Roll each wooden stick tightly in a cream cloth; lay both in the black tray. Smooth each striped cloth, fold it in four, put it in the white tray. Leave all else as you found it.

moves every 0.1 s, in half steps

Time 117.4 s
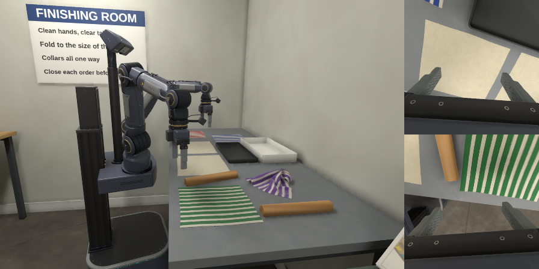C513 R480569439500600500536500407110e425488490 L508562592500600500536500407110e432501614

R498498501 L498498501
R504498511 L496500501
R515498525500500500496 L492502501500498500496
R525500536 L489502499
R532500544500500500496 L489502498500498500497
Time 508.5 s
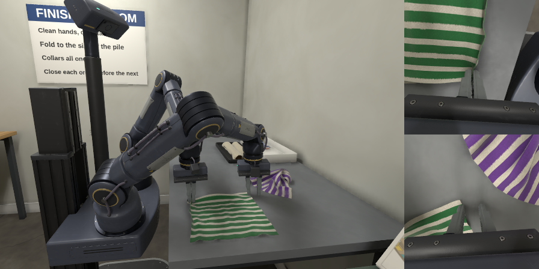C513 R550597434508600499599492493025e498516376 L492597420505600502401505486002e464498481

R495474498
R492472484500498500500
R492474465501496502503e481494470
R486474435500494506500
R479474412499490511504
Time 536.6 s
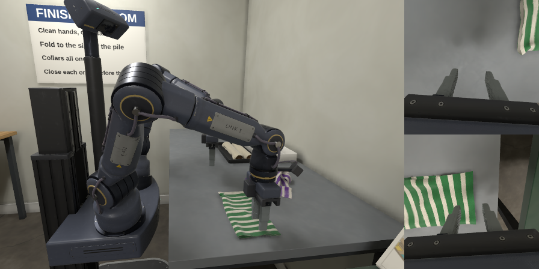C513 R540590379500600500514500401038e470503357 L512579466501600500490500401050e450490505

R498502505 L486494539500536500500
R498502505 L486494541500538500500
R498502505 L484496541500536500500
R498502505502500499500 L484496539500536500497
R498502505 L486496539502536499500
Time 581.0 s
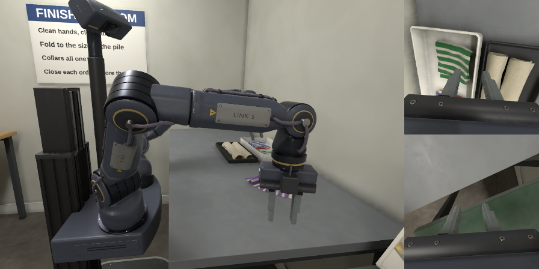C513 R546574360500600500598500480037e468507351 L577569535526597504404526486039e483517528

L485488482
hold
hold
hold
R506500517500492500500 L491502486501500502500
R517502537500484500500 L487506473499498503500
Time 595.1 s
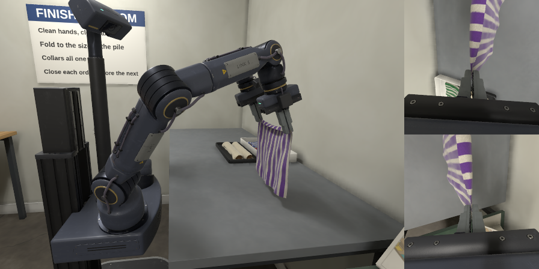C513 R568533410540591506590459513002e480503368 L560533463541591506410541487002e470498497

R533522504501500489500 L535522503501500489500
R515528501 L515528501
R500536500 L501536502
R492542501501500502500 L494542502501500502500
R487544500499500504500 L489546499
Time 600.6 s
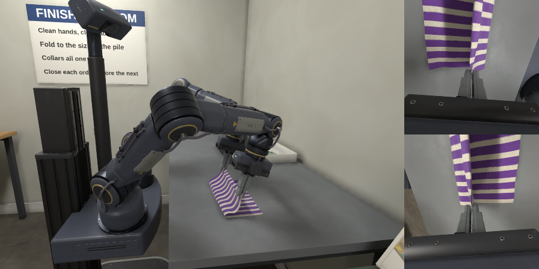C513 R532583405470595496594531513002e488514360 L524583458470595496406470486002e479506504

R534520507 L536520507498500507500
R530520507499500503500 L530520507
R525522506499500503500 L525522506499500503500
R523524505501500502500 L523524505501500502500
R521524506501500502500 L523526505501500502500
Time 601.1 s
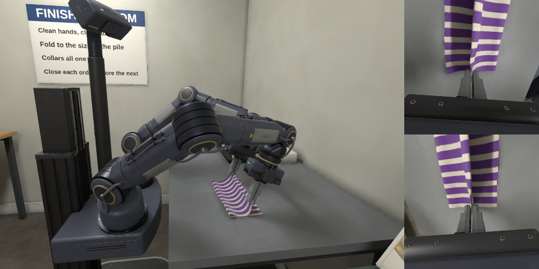C513 R540589406466594495593535513002e497522364 L533589459466594495407466487002e487514501

R518522504 L518524504
R514518504 L514518504
R510514503 L510512503500500500500
R505506502 L505506502
R501500502
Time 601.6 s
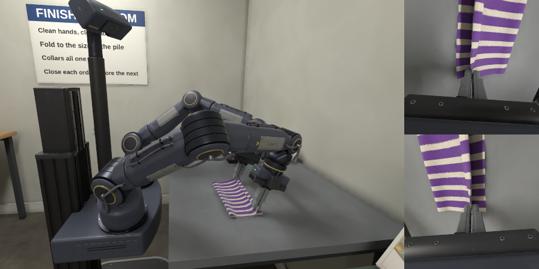C513 R544594407465594495593535513002e501525366 L537594460465594495407465487002e491518500

hold
hold
R501500502499500498510 L500502500499500498510
R503502503500500494516e501504496 L503504501500500494516
R505502502501500489500e497502491 L505502502501500489500
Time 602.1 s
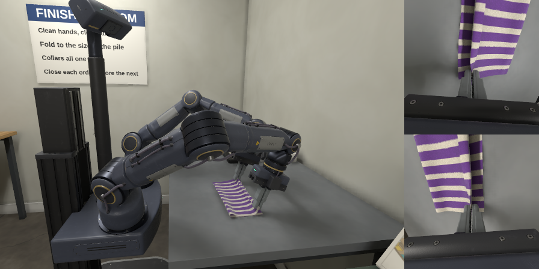C513 R545595407468595495594532513002e501525365 L537595460468595495406468487004e491518500

R507500502504500486529 L507500502501500485529
R509498501504500480500 L510498503503500478500
R510498503504500473513 L510498503504500473510
R508496504504500475500 L507496502504500475500
R505494502502500480500 L505494502504500480500
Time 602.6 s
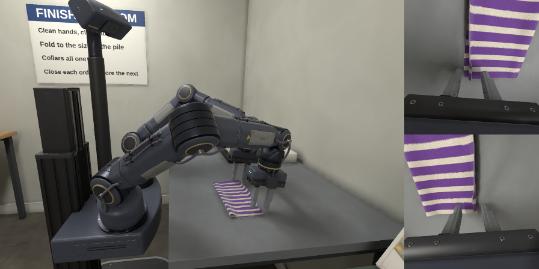C513 R548594407487599498598513514035e495521361 L540595460488599498402488486035e485511501

R498488501501500485500 L498488501501500485500
R489482499501500491495 L489484499501500491495
R483480499502500493500 L483480499502500493500
R480478498502500495492 L481478500501500496493
R480480498501500496500 L483480499501500496500
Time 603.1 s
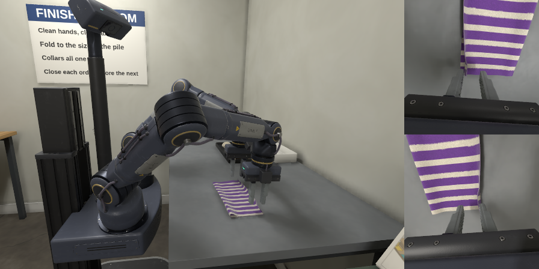C513 R545590407495600499599505514027e489516359 L538591460496600499401495486029e479506502

R485486499 L485486499
R492492501 L489492499499500498500
hold
hold
hold
R493500504501500497496 L496500495499500498495
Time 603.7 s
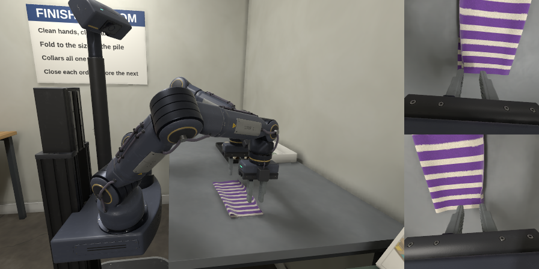C513 R543589407496600499599504514027e486514359 L536589460497600499401497486028e477504503

R489502510501500496489 L492504488501500496488
R484504514502500493500 L488506483502500493500
R482508515501498491491 L487508481502500493484
R484510514500500494500 L488510483500500494500
R487510511501500496500 L492510488501500496500
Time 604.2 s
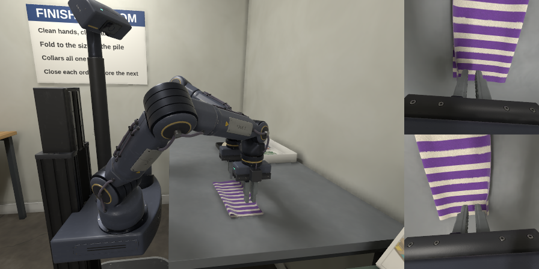C513 R540591410502600500599498514011e484512358 L533591455502600500401502486012e475502501

R492514507501500496500 L494514494501500496500
R497518503501500496500 L497518497
R499518503 L498520501
R498518501 L499518503
R498514501 L499514503
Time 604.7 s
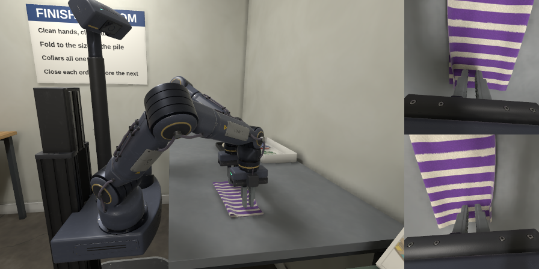C513 R539596411504600501599496514011e484512358 L533596454504600501401504486012e476503500

R498510501 L499510503
R498508501 L498508501
R498506501 L498508501
R498504501 L498506501
R498504501 L497504503
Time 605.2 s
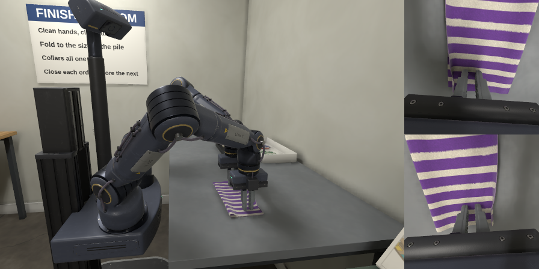C513 R539598411504600501599496514011e485513358 L533598454504600501401504486012e477504499

hold
hold
hold
R501502502500500500506 L501504502500500500506
R503502503500500500513 L503504503500500500512
R505500502 L505502502
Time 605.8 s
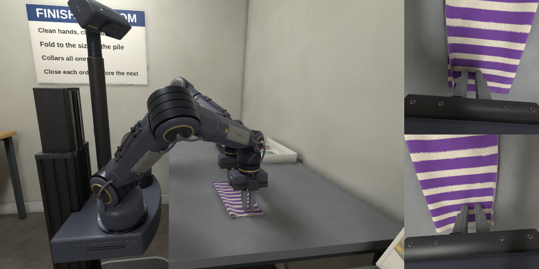C513 R539598411504600501599496514011e485513358 L533598454504600500401504486013e477504499

R507500502500500500519 L507502502500500500518
R506502500499500503500 L507502502
R504502501499500503506 L505504502501500502513
R507502502 L505504502
R507502502500500500506e509512497 L505504502500500500506
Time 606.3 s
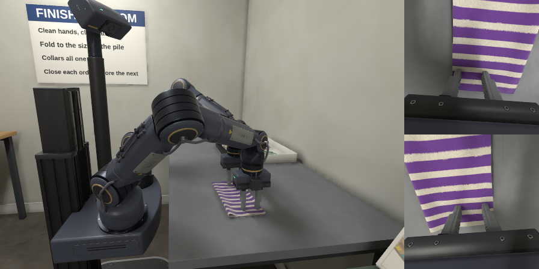C513 R542598411502600500599498515036e487515359 L535598455503600500401503486037e479505499

R507502502 L505504502
R504500501500500500507 L505504502500500500507
R507502502 L508504504
R505502502500500500506 L506504504500502500506
R505502502 L508504504
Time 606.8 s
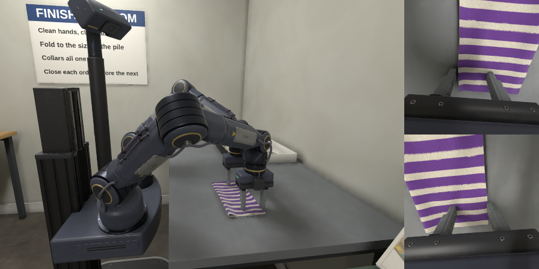C513 R544598412502600500599498515055e489516359 L537598455502600500401502486056e480507499

R505502502500500500506 L507502502502500499506
R507500502 L507502502
R507500502 L505502502
L503502503499500498500
hold
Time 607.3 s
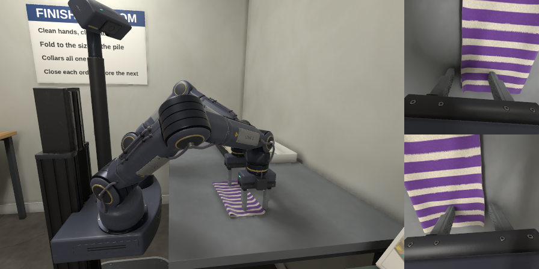C513 R545598412501600500599499515061e491517359 L539598455501600500401501486062e481508499

hold
hold
R498488501500502500500 L499490503500500500500
R498474501501504502497 L497478503500500500497
R496468501500506500500 L496470501500500500500
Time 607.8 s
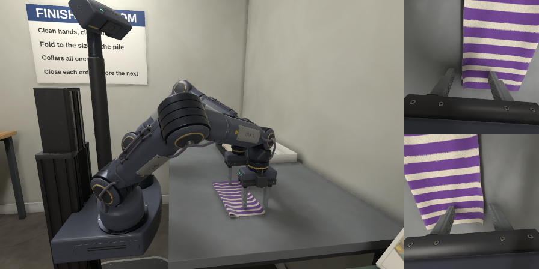C513 R545595412500600500599500513061e490516360 L539596455501600500401501486062e481507499

R496470501498506501500 L494468502500500500496
R496478499498510501500 L492470507
R495484498500516500500 L486476515
R494488496500522500500 L481478524499498503500
R492490496500524500495 L477480531
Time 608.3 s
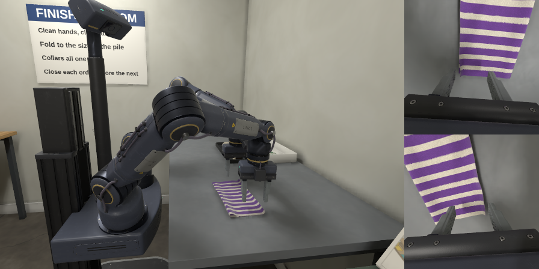C513 R544591411500600500600500498053e487513361 L536589459500600500401500485058e476503502

R492490496500528500500 L475482538500498500497
R489490493500532500500 L470484542500498500495
R489490493500534500500 L467484547500496500500
R489492493500536500496e489492498 L468484549
R489494493500538500500 L466486550500496500500
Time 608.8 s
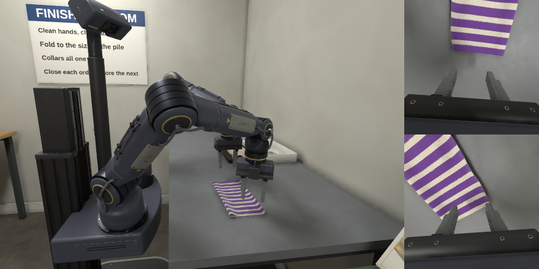C513 R542588409500600500594500467049e484510361 L528585471501600500402501483053e467498511

R489496491500538500500 L464486550500496500497
R489494493500536500500 L466486548500496500500
R490496495500534500497 L469488546
R490498495500532500500 L471490544501496502500
R492500494500532500500 L470490542501494502500
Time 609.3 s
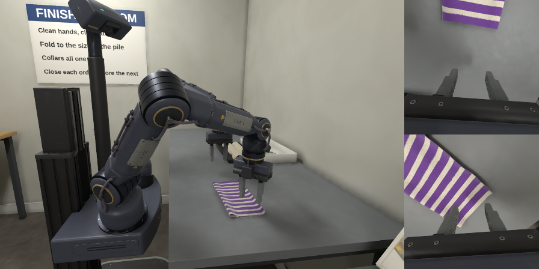C513 R540588407500600500578500438046e480507362 L519582484500600500402500479050e456494518

R492502494500534500500 L468490543500494500500
R490502497500536500497 L469490544500492500497
R490504497500536500500 L467490545502492499500
R492506496502536499500 L467490545502492499500
R492506496503538501500 L467490545500490500496
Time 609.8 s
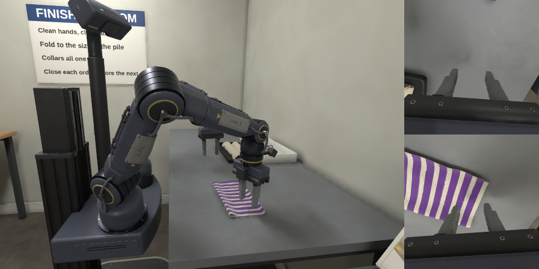C513 R538589406500600501552501415043e478504363 L511579496501600500404501471046e445491524

R492506496503536501500e497500497 L469492544500490500500
R492506496500534500500 L468492543500490500500
R492506496500532500497 L471492539500492500500
R493506498502530499500 L474494536501492502500
R493506498503526501496 L477494531501492502500
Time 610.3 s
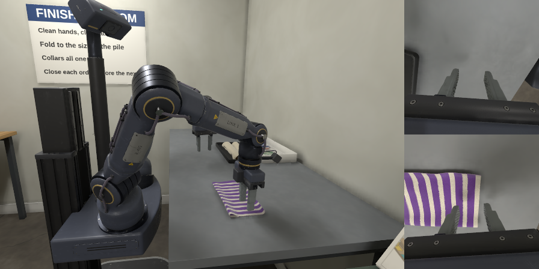C513 R536591405500600502524502403041e476503363 L504577507500600500407500463046e434490527

R493504498503520501500 L479494526500494500500
R496502499500514500500 L484496520500496500500
R497502499500510500500
R498500501
R498500501500500500500
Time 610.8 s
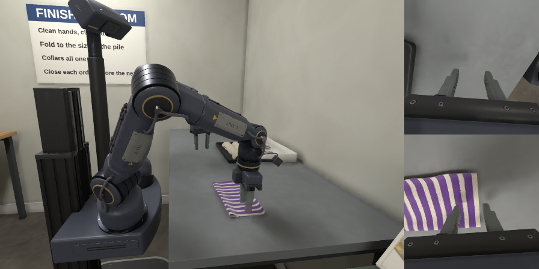C513 R536592405499600503514503401039e476503363 L501577510500600500408500461046e430489528

R498498501
hold
R499506498
R499514498
R499516498
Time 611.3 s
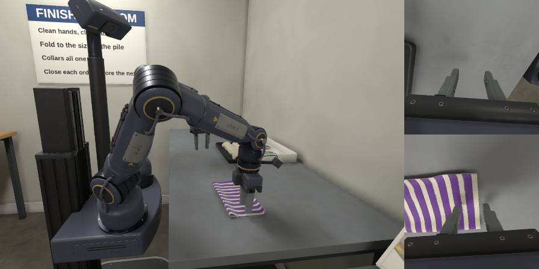C513 R536594405499600503514503401039e476503363 L501577510500600500408500461046e430489528

R500516500
R500514500
R498512501
R498510501
R498510501
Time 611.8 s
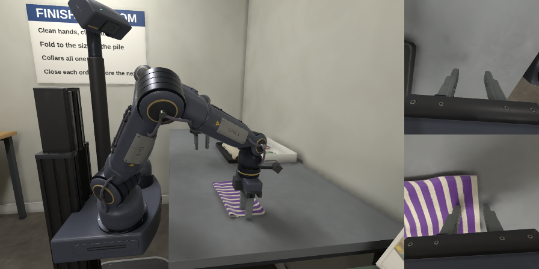C513 R536598405499600503514503401039e478505363 L501577510500600500408500461046e430489528

R498506501
R497504499
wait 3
R498502501500500500496
R497502503502500499492
R498502505
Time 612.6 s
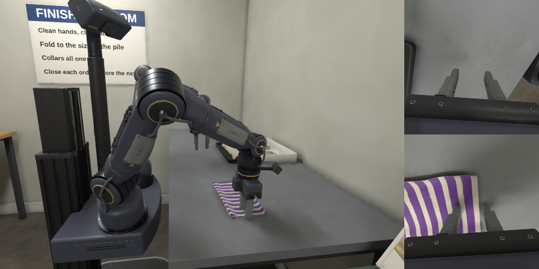C513 R536599405500600504514504401040e478505363 L501577510500600500408500461046e430489528

R496502506501500502488
R496502508
R498502505502500499495
hold
R497502503502500499497
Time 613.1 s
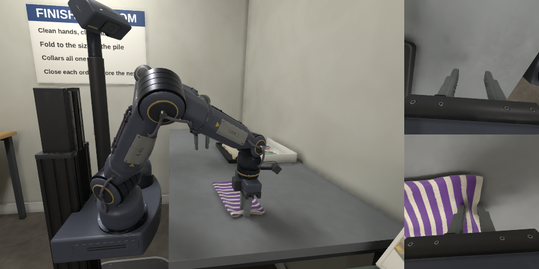C513 R536599406500600505514505401023e478505363 L501577510500600500408500461046e430489528

R498502505
R498502505503500501495
R498502505
R498502505500500500497
R496502506500500500500
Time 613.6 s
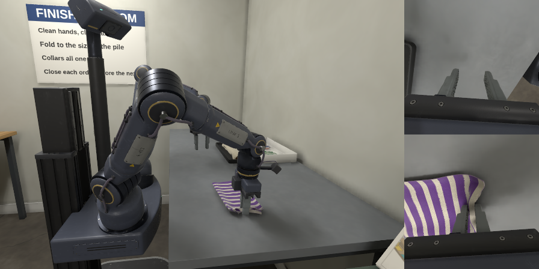C513 R536599407499600507514507401012e479505363 L501577510500600500408500461046e430489528

R498502505500500500497
R498502505
R498502505500500500497
R498502505
R498502505
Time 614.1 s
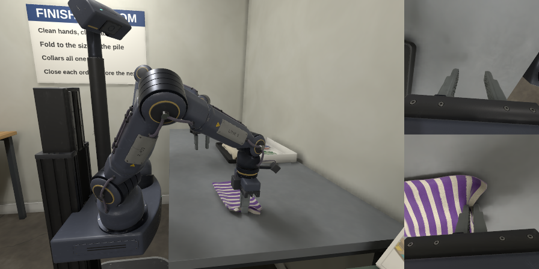C513 R535599409499600507514507401005e479505363 L501577510500600500408500461046e430489528

hold
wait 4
R498502501500500500497
hold
hold
hold
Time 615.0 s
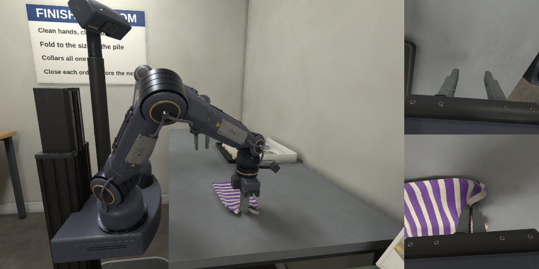C513 R535599409499600507514507401003e479505364 L501577510500600500408500461046e430489528

hold
hold
R497496503498500501506
R497490503496500499500
R498482505493500498500
R498478505493500498500 L496498501
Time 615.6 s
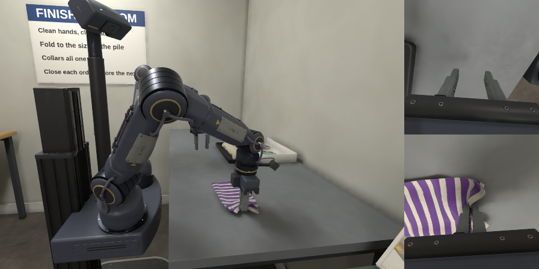C513 R535597410500600504514504401004e479504365 L501577510500600500408500461046e430490528

R499476509493500498500
R496474512493500498500e503498508
R495470523491500499500
R494466532491500499500
R492468539491500499500
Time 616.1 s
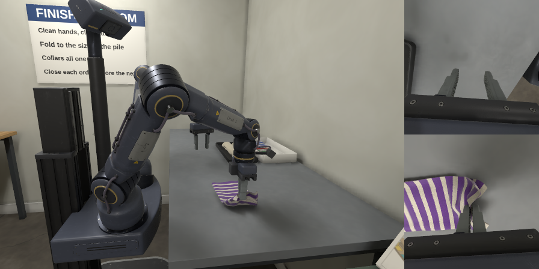C513 R535589415501600496514496401004e479503368 L501577510500600500408500461046e430489528

R491472541491500499500
R491480543491500499500
R493484541491500499500
R493486541493500498500
R492488539493500498500
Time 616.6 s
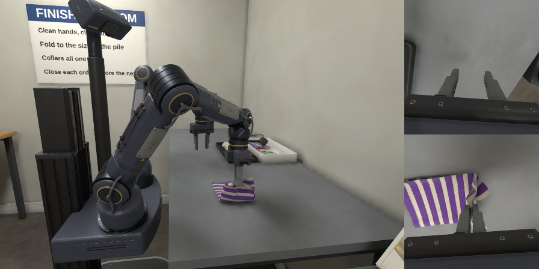C513 R533584426502599488514488402004e483502376 L501577510500600500408500461046e430489528

R493492534494500500500
R494494525496500499500
R496496512
R497498503
hold
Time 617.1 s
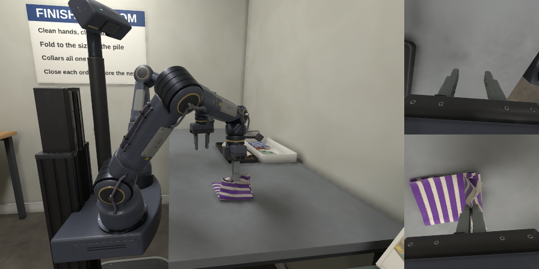C513 R532583432502599485514484402004e486502380 L501577510500600500408500461046e430489528

hold
hold
hold
R499498498
hold
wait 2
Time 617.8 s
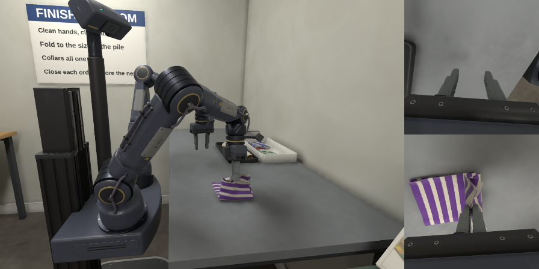C513 R532583432502599485514485402004e486502380 L501577510500600500408500461046e430489528

R496502508498500501500
R496504518496500499500
R494504527493500498500
R494506532493500498500
R493506534493500498500
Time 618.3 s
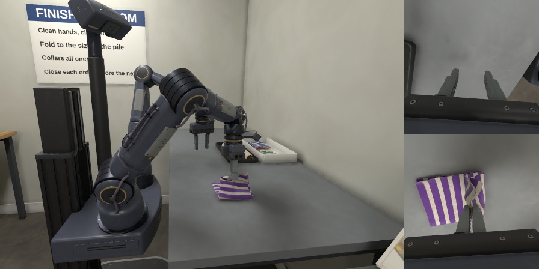C513 R531584437503598481514480403004e489504385 L501577510500600500408500461046e430489528

R493508534494500500500
R494508532494500500500e523514530
R495510529495500498500e522514528
R494512527495500498500
R494514525496500499500
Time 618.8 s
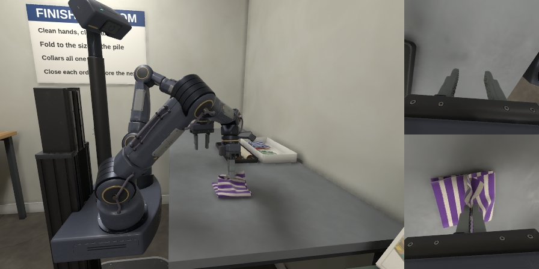C513 R530587446504597475514475404004e494507393 L501577510500600500408500461046e430489528

R493516523496500499500
R493518523
R494518521497500499500
R494518519
R496512514497500499500
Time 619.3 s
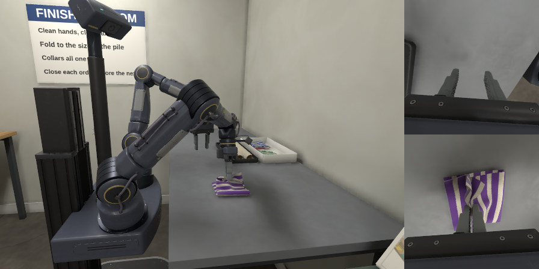C513 R529592452504596472514472405003e497509400 L501577510500600500408500461046e430489528

R498510511
hold
hold
hold
R496500501503500501510
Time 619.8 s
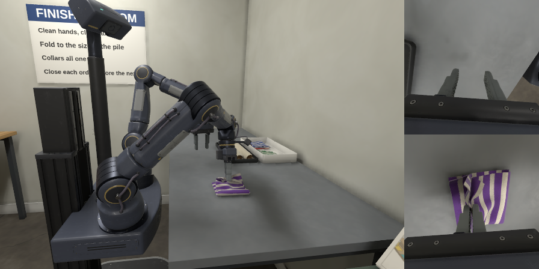C513 R528593454504596472514471405003e498510402 L501577510500600500408500461046e430489528

R498502505507500502520
R498502507511500501500
R497502510513500502535
R496500512518500502500
R496498514520500504531
